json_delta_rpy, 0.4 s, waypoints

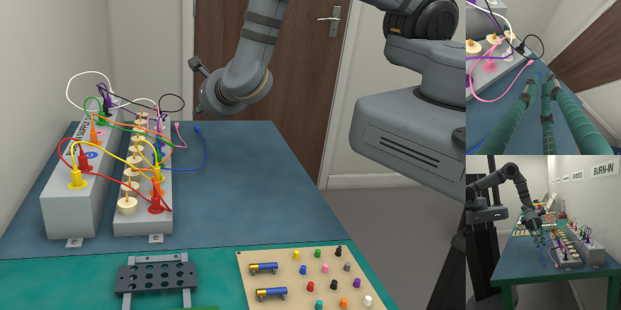R 565 207 93, 85 -20 -49, 43 -29 86, 22. Base. Camera -219 686 415, 72 -54 -44, -57 -82 6

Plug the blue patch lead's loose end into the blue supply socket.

{"arm": {"position": {"x": 8.1, "y": -6.3, "z": -46.5}, "rotation": {"roll": -8.9, "pitch": -2.6, "yaw": 2.5}}, "base": {"forward": 0.1, "left": -0.1, "turn_left": 0.0}}
